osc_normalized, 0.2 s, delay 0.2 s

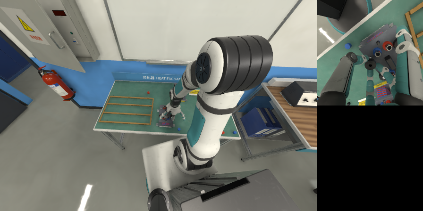R 376 -46 115, 0 0 -100, 95 -30 0, 24, tips 0 -19 146, 94 -31 144, 12 17 146, -12 16 146, -89 -29 145. Base. Camera 11 167 828, 56 -16 -82, -27 -96 0

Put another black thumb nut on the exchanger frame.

[-0.004, -0.001, -0.027, 0.000, 0.000, 0.000, 0.89, 0.000, 0.000, 0.000, 0.000, 0.000, 0.000, 0.000, 0.000, 0.000, 0.000, 0.000, 0.000, 0.000, 0.000, 0.000, 0.000, 0.000, 0.000]
